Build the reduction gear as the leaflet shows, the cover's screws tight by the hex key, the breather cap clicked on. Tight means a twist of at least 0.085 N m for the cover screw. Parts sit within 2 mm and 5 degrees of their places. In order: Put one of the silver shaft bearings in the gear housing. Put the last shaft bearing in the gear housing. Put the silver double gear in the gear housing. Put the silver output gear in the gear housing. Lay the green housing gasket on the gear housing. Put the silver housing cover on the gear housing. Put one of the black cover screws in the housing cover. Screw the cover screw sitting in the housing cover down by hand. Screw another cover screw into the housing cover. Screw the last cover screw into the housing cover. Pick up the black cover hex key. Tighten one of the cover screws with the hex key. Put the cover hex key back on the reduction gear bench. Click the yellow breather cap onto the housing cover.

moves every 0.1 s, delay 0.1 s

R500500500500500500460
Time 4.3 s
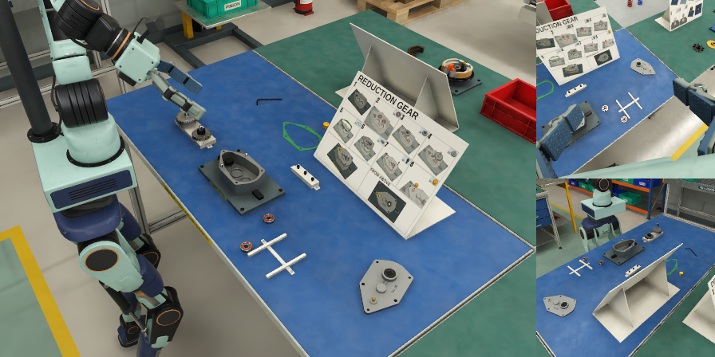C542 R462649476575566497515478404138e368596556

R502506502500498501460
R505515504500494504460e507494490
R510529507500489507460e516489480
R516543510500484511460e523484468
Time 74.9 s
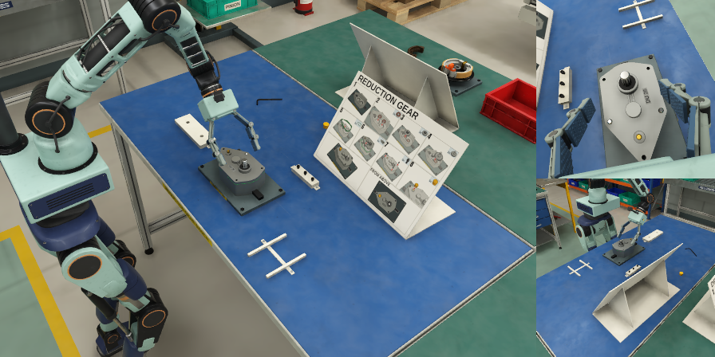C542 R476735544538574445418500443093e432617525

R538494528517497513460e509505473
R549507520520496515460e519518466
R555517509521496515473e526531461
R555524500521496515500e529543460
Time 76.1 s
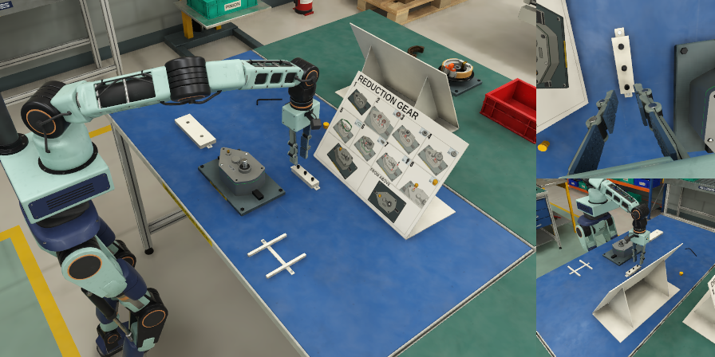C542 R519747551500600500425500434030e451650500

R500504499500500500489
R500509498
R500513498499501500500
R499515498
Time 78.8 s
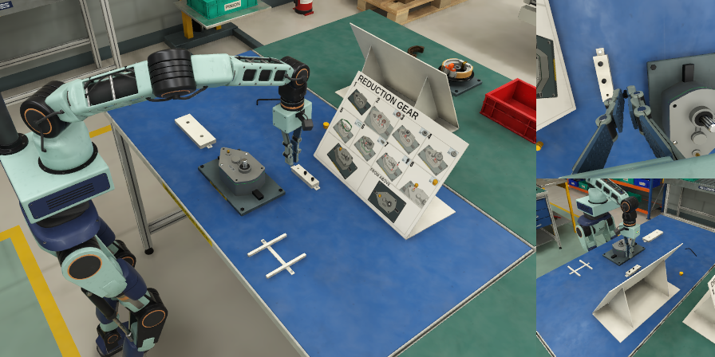C542 R507735533502600500426501432009e440634483

R450485470e464466469
R446491476500499501500e464469475
R445498484500498502500e467473482
R451506493e476481490
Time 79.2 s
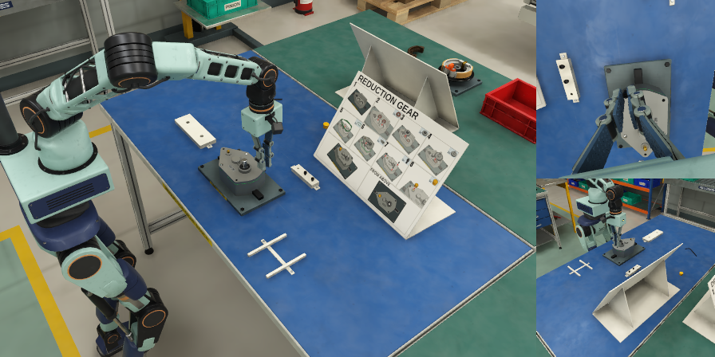C542 R487731523502600500427501431009e424619472

R461511499500499501500e485489496
R477512501
R490510502
R497506502
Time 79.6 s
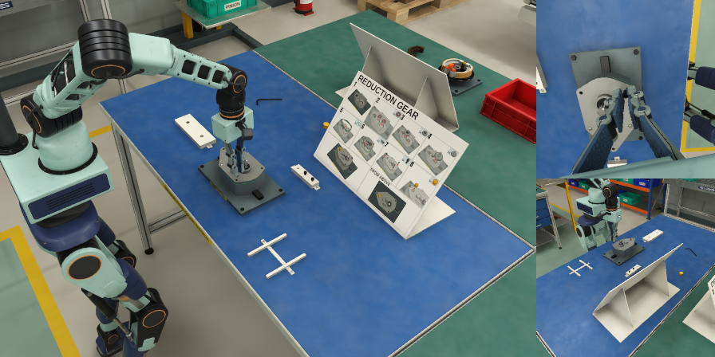C542 R473735522502600500428501430009e420616471

hold
hold
hold
hold
R501501499
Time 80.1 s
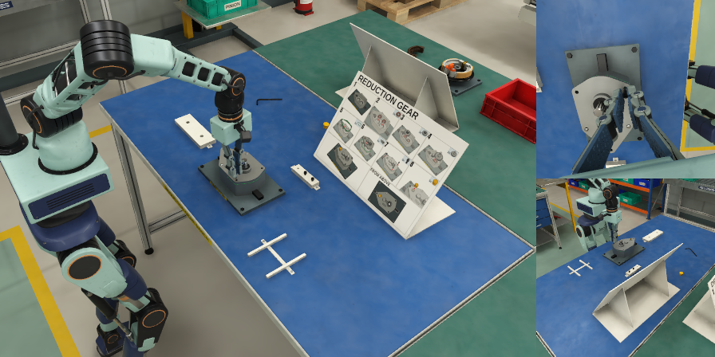C542 R473736523501600500428501430009e421616471

R501502498
R501504498
R501505499
R501505500
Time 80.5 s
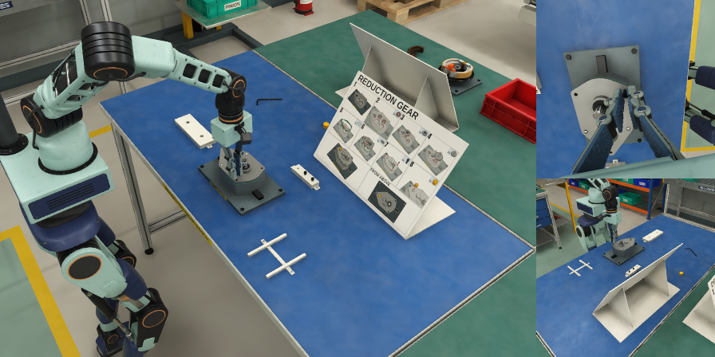C542 R473737522501600500428501430009e421617471

R501505500
R500506500
R500505500
R500503500
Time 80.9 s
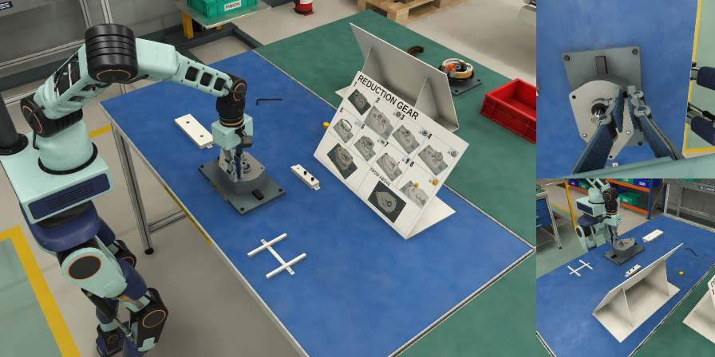C542 R473740522501600500428501430009e423618471

R500500500
hold
hold
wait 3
R500500500500500500510
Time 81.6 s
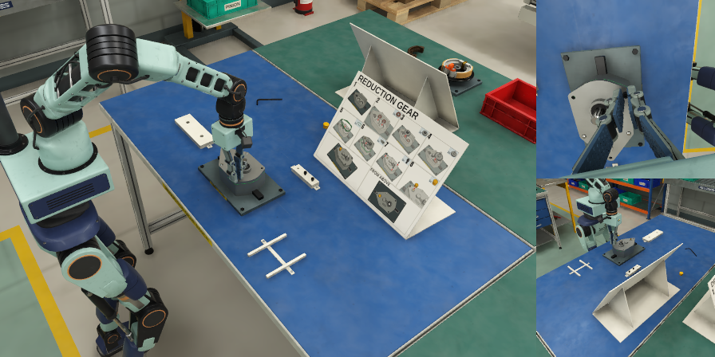C542 R473740522501600500428501430009e423618471

R500500500500499500503
hold
hold
hold
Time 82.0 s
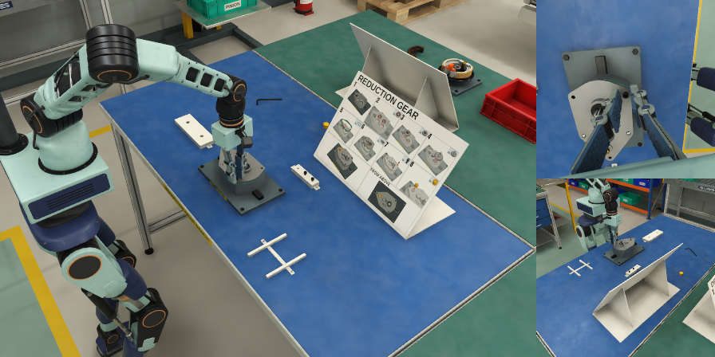C542 R473740522501600500429501430012e423618471

hold
hold
R495500502500500501500
R493501502
R500501494500500501500
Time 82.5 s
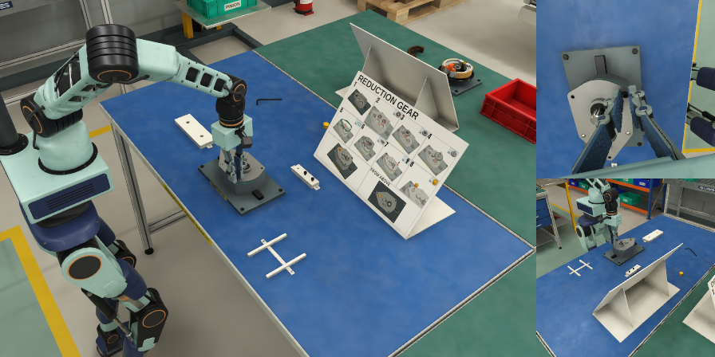C542 R473740523501600500429500430012e423618471

R508501486
R513501489
R509501500
R497500513
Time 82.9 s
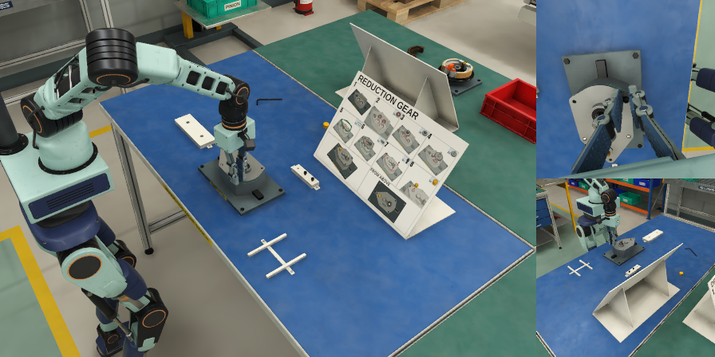C542 R476740520500600501429500430012e424620470

R486500519
R485499513
R490499501
R503499487
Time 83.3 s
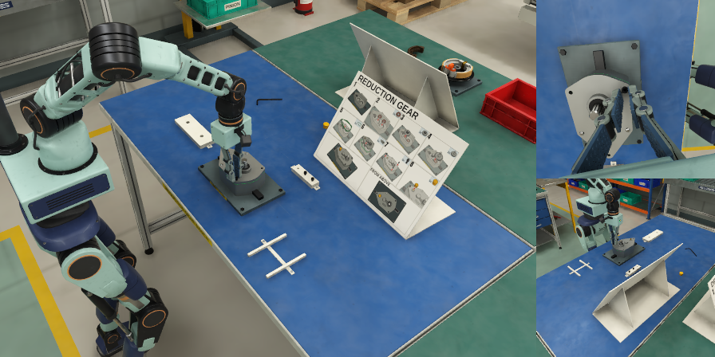C542 R471740524500600499429500429012e423617473

R514500481e500508487
R517500486
R510500499
R496500513
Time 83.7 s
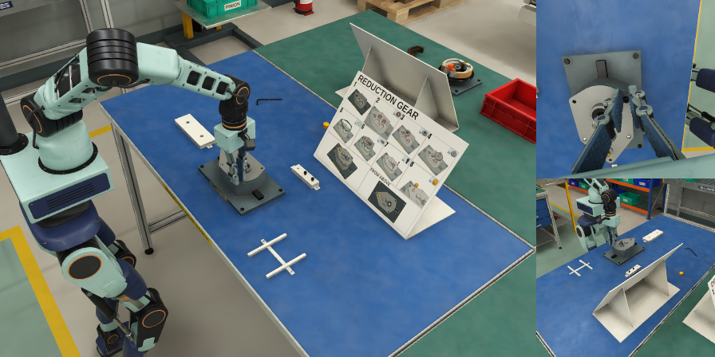C542 R476740520499600500429500430012e424620470

R485500519
R484500513
R490500500
R504500487
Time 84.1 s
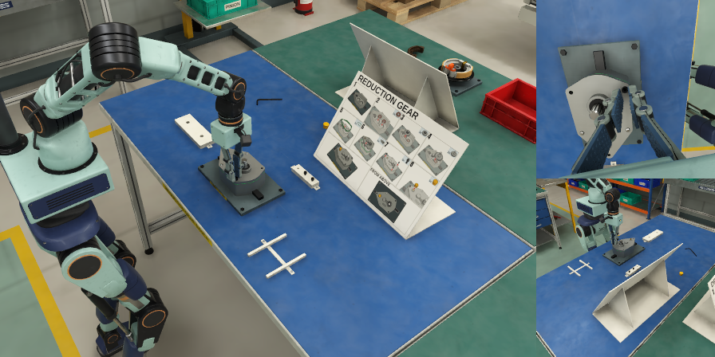C542 R471740524500600499429499429012e423617472

R515500481
R516500487
R511500498
R497500512e504501505
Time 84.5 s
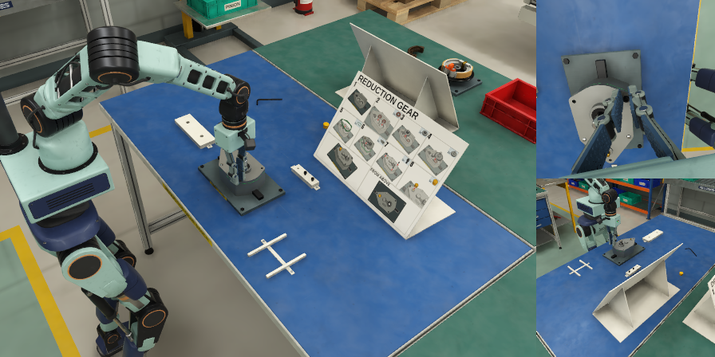C542 R476740520499600500429500429012e424620470

R486500518e500496507
R484500513
R490499501
R503500488
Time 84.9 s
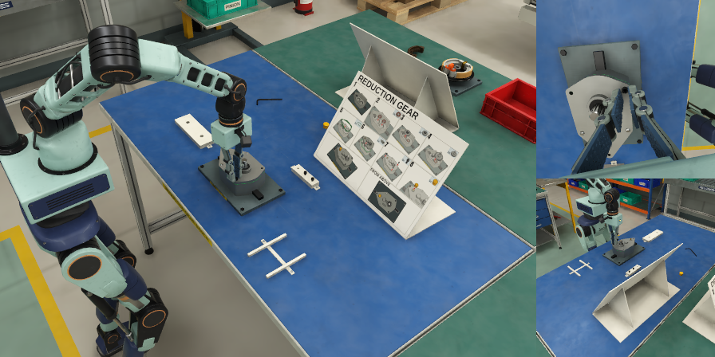C542 R471740524500600500429500430012e423618472

R514500481
R515500487
R511501499
R497501513
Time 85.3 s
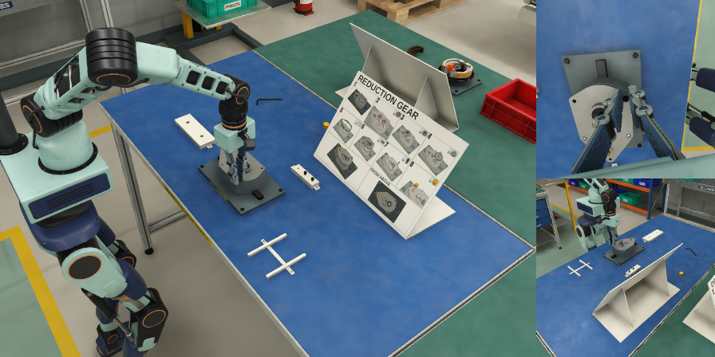C542 R476740520499600500429500430013e424620470

R486500518
R483500514
R490501501
R503500486e496504487
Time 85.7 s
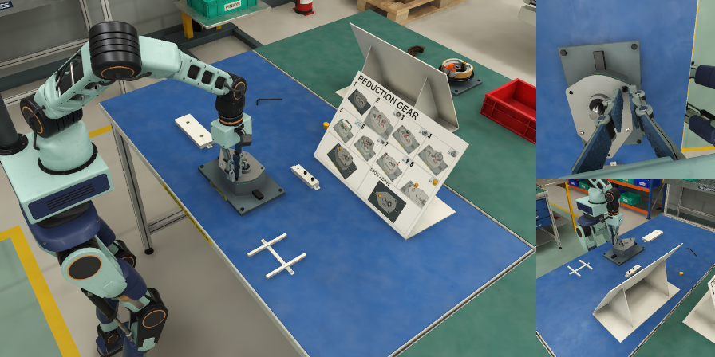C542 R471740524500600499429499429012e423617473

R514500481
R516501487
R510501499
R497500513
